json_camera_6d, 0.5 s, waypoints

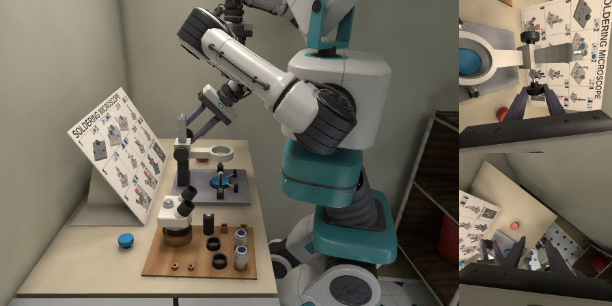R 8 -289 1102, -3 90 43, 87 -19 45, 53. L -138 -60 1001, -72 63 28, -68 -61 -40, 42. Base. Camera 535, 3 -90 -43
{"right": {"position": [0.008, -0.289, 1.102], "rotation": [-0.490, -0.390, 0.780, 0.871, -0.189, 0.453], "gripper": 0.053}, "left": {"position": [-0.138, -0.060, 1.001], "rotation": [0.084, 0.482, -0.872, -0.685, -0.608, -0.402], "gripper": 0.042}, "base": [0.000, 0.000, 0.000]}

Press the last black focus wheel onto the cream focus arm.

{"right": {"position": [0.008, -0.289, 1.102], "rotation": [-0.490, -0.389, 0.780, 0.871, -0.189, 0.453], "gripper": 0.053}, "left": {"position": [-0.142, -0.045, 0.987], "rotation": [0.026, 0.439, -0.898, -0.678, -0.652, -0.339], "gripper": 0.032}, "base": [0.000, 0.000, 0.000]}
